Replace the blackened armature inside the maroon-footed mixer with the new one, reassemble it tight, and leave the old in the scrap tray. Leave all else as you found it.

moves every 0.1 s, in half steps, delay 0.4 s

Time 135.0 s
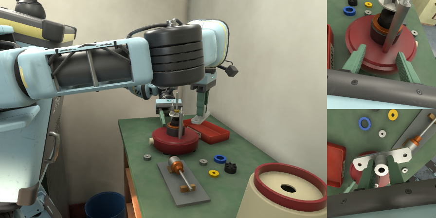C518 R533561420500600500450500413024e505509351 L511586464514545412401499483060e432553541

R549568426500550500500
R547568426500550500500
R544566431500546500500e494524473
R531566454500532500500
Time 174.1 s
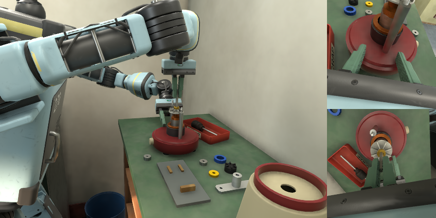C518 R514554451500600500401500483008e499498375 L511586464515546413401500483060e431554540

R500502502
hold
hold
R502500502
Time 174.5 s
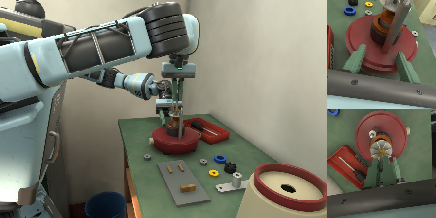C518 R514556451500600501401500483008e500500375 L511586464515545412401499483060e431554540

R502500502498500500523
hold
R500498500
hold
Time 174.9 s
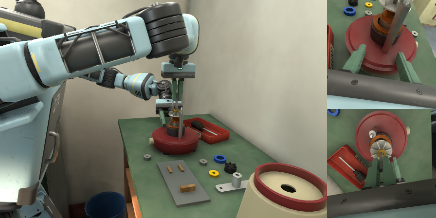C518 R514556451500600500401500483008e500500375 L511586464515545412401499483060e431554540

R502496500
R502482502
R502462502
R502436502
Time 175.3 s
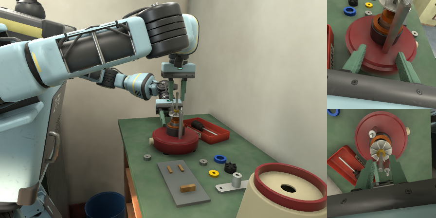C518 R514556451500600499401500483031e499500376 L511586464515545412401499483060e431554540

R505424495500500500511
R520460469500498500500e500478473
R538510442500496500500e514500446
R551544425e521516430 L500518500
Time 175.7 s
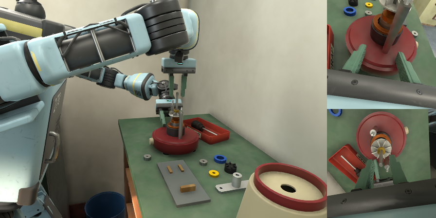C518 R514551451500600499401500483031e499498376 L511586464515545412401499483060e431554540

R554552420500496500500
R552556419500496500500
R550556419500496500500
R552556419500496500500
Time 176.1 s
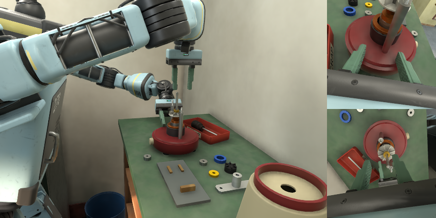C518 R519546442500600500402500482042e499494370 L511586464515545412401499483060e431555540

R552556421
R552556421498498500500
R552556421498496500500
R554556418500496500500
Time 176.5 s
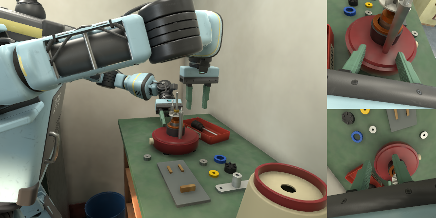C518 R530557425500600500402500479042e503500355 L511586464515545412401499483060e431555540

R552556419500496500500
R552554421500496500500e495524458
R549552426
R540540440500498500500
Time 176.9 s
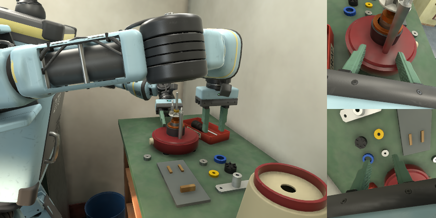C518 R540569407500600500403500476042e504507342 L511586464515545412401499483060e431554540

R526530459
R513514483
hold
R502500502
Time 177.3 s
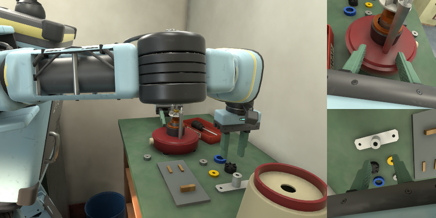C518 R551581391500600500403500474042e503513333 L511586464515545412401499483060e431554540

hold
R502502502
R502516502
R503530503500498500500
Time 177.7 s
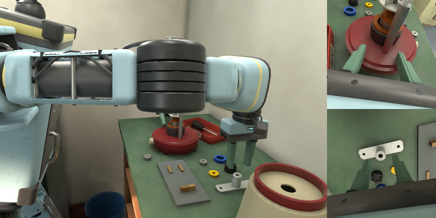C518 R553583387500600500404500474042e503516331 L511586464515545412401499483060e431554540

R503538503
R502540502
R502542502
R502538502
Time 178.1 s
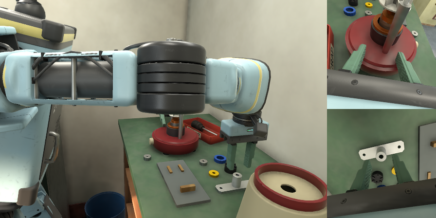C518 R553585387500600500404500474042e503516331 L511586464515545412401499483060e431554540

R502530502
R502522500
hold
hold
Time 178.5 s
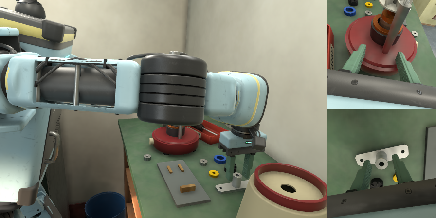C518 R554594387500600500404500473042e504520332 L511586464515545412401499483060e431554540

hold
R502500502500500500460
hold
R500502500
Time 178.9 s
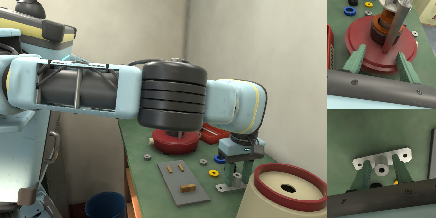C518 R554598387500600500404500473042e504523333 L511586464515545412401499483060e431554540

R500502500
hold
hold
hold
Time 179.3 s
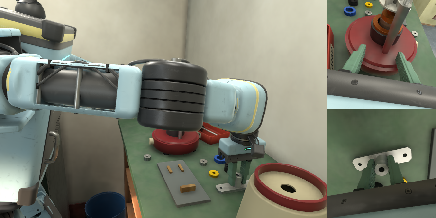C518 R554597387500600500404500473024e504523333 L511586464515545412401499483060e431554540

hold
R502482502
R499462504500498500500
R489440523500486498500
R475432544500470500500
R467428565500458500500
R461432572498452500500e504460536
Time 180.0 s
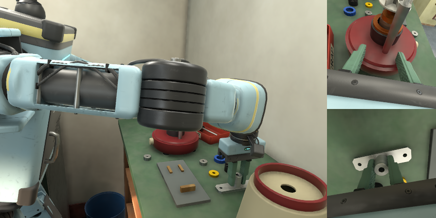C518 R553596387500600500404500473024e504522332 L511586464515545412401499483060e431554540

R458434577498450500500e503460542
R458432577500450502500e502464545
R459432575500450502500
R459432575500450500500
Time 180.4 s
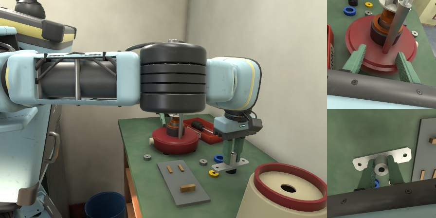C518 R549582395501600500411501455024e504516334 L511586464515545412401499483060e431554540

R457434575500450500500
R458432577500450502500
R460432577498450502500
R460432577500450500500
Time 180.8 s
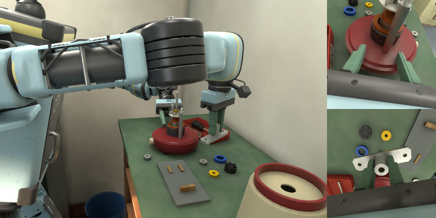C518 R540567412500600500434500425024e504508344 L511586464515545412401499483060e431554540

R460434577500450500500
R459434575500450500500
R457434575500450500500
R461440572500450500500
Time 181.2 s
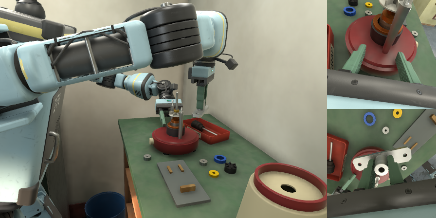C518 R530553428500600500466500406024e503501357 L511586464515545412401499483060e431554540

R472480551500456500500
R488518527500462500500
R498526509500478500500
hold
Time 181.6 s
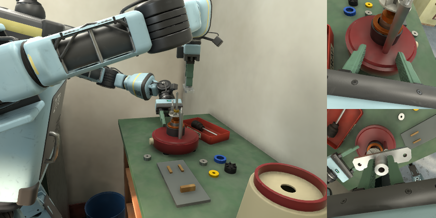C518 R521538444500600500503500400024e499495372 L511586464515545412401499483060e431554540

hold
hold
hold
hold
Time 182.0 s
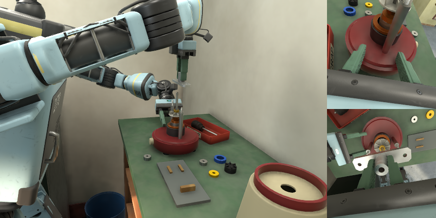C518 R517538451501600499530499404024e497496379 L511586464515545412401499483060e431554540

R504502501
R506504501
hold
hold
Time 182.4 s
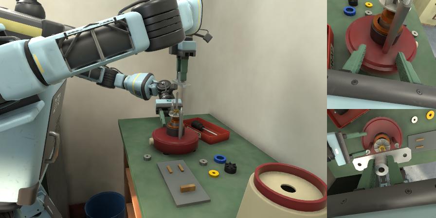C518 R517538451501600500530499404024e497496379 L511586464515545412401499483060e431554540

hold
R496508499
R489516498
R485524497e506502488
R485526497
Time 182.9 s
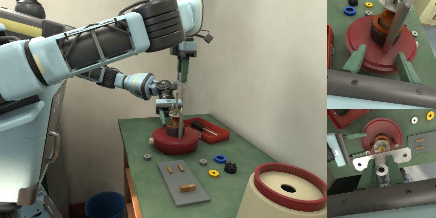C518 R518538451501600500529499404024e497496379 L511586464515545412401499483060e431554540

R491524498500498502500
R498518498
R502514500
R502512502
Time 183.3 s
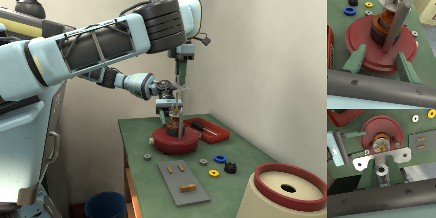C518 R516541451501600500529499404024e498497377 L511586464515545412401499483060e431554540

hold
hold
hold
hold
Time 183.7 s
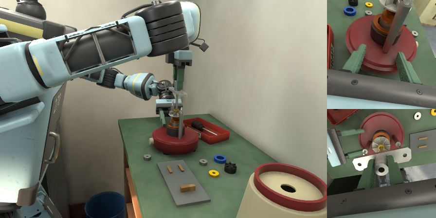C518 R514545450500600500530500405024e499499376 L511586464515545412401499483060e431555540

hold
R500500500
hold
R500500502
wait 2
R502512502
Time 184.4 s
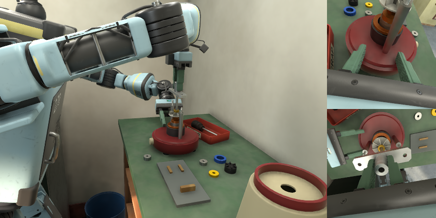C518 R514546450500600500530500405024e499499376 L511586464515545412401499483060e431555540

R502524502
R502534500
R502538500
R502532502
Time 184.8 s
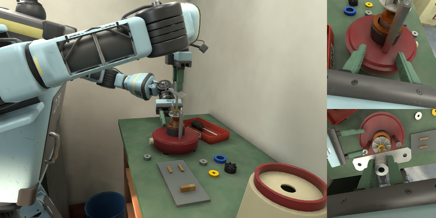C518 R514546451500600500530500405024e499499376 L511586464515545412401499483060e431555540

R502524502
R502516502
R502514502
hold
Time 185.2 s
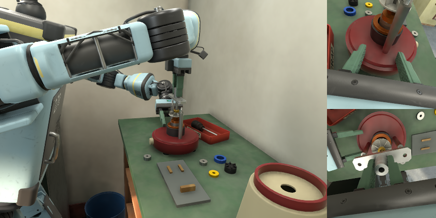C518 R514553451500600500530500405024e500502375 L511586464515545412401499483060e431555540

R500504500
hold
hold
R502508502
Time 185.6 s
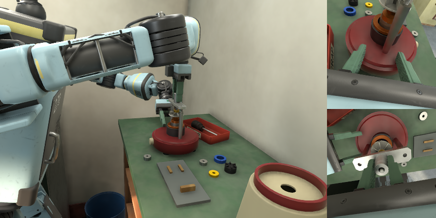C518 R514557451500600500530500405024e501504375 L511586464515545412401499483060e431555540

R502516502
R502520502
R500518500
R500510500
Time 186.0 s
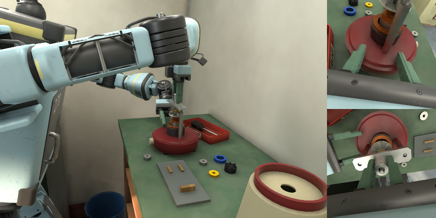C518 R514557451500600500530500405024e501504375 L511586464515545412401499483060e431555540

hold
R502504502
hold
hold
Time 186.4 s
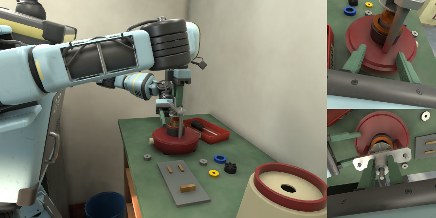C518 R514561451500600500530500405024e501506375 L511586464515545412401499483060e431555540

R502502502
R502502502500500500512
hold
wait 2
R500496500
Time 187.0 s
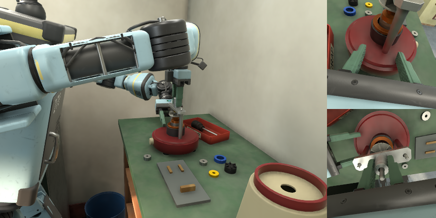C518 R514561451500600500530500405024e501506375 L511586464515545412401499483060e431555540

R500480500
R502458502
R502432502500506500500
R503418497500510500500
R511438485500514500500
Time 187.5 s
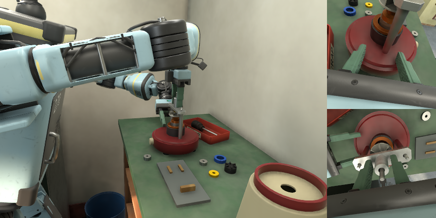C518 R514561451500600500530500405036e501506375 L511586464515545412401499483060e431555540

R524478468498516500500
R538524449498518500500e512504454
R547554436500518500500
R548570430500518500500
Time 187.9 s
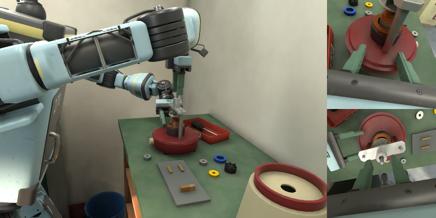C518 R514547450500600500527500404036e500500375 L511586464515545412401499483060e431555540

R548572430500518500500
R548570432500518500500
R547572434500518500500
R542576441500518502500
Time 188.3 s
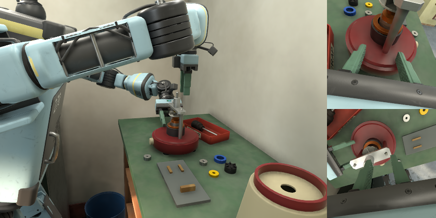C518 R521549441500600500514500401036e502500367 L511586464515545412401499483060e431555540

R534582451500518502500
R522592470500518500500
R509596486500516500500
R503578497500512500500e500532502
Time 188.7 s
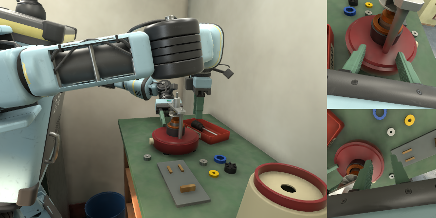C518 R531565426500600500501500400036e505508354 L511586464515545412401499483060e431555540

R502552500500508498500
R500526502
R500512500500502500500
hold
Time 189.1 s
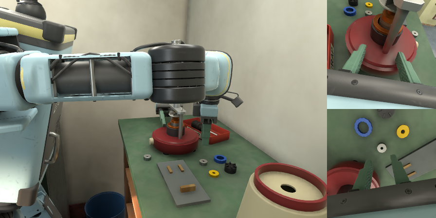C518 R536584418499600500488500401036e506518348 L511586464515545412401499483060e431555540

hold
R502514502
R502530502
R502540502
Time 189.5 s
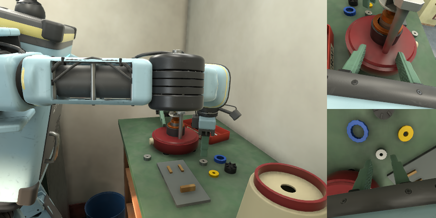C518 R536591418500600500484500401036e506521349 L511586464515545412401499483060e431554540

R502538502
R502532500
R502522500
hold
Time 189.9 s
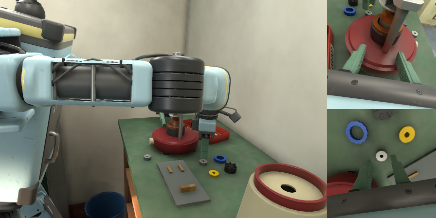C518 R536594418500600500483500401036e506523349 L511586464515545412401499483060e431554540

R500504502
R500502502500500500464
hold
hold
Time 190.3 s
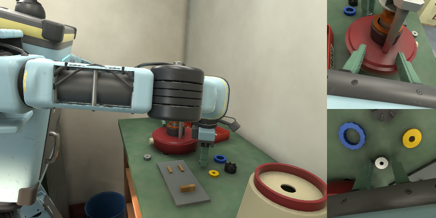C518 R536600418500600500483500401036e506526350 L511586464515545412401499483060e431554540

hold
hold
hold
R502482500
